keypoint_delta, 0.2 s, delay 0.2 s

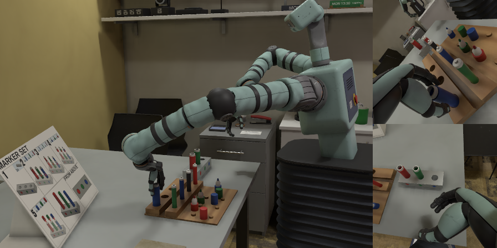R 196 438 1649, 10 64 -76, -64 63 45, 44, tips 13 11 104, 20 68 105, 6 67 105. L -116 530 1258, 0 100 0, -37 0 -93, 38, tips 12 -14 105, 20 -64 105, 5 -65 105. Base. Camera 610, -1 24 97, 100 3 0

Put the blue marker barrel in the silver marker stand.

R500500500496503502502498498t500501501i500500500m500499501 L500500500503500510496500491t500494500i500504500m500506500 B500500500
